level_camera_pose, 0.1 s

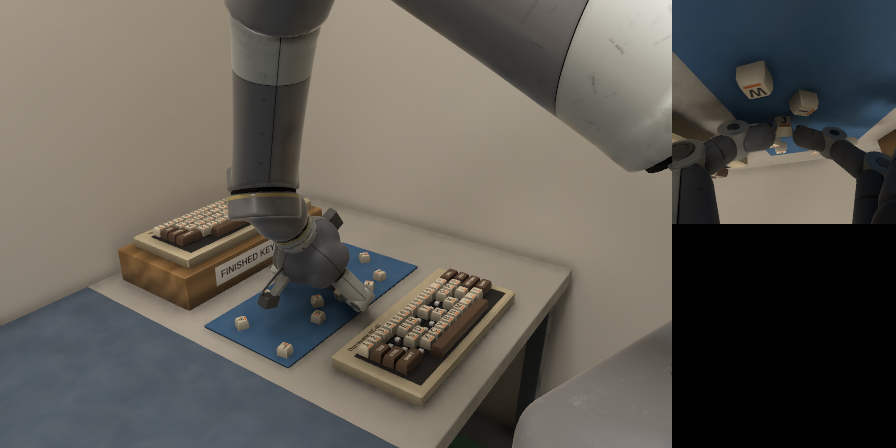R 6 478 808, 34 80 50, -70 -14 70, 16, tips 0 -20 158, 30 123 159, 0 18 160, -30 123 159. Camera 497, 0 41 91, 100 0 0
R501619452534580550430486570016t500500500i500500500m500500500r500500500

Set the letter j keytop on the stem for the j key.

R501619452534580550430486570014t500502500i500502498m500498500r500503498
